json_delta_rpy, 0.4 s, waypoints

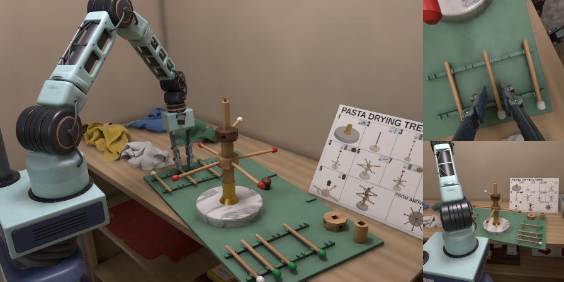R 490 213 73, -1 -14 -99, -99 10 0, 28. Base. Camera -174 -966 700, 51 77 -38, 82 -57 -5

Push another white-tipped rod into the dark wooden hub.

{"arm": {"position": {"x": 0.1, "y": -0.1, "z": -30.3}, "rotation": {"roll": 0.2, "pitch": -0.1, "yaw": -0.1}}, "base": {"forward": -0.1, "left": 0.1, "turn_left": 0.0}}
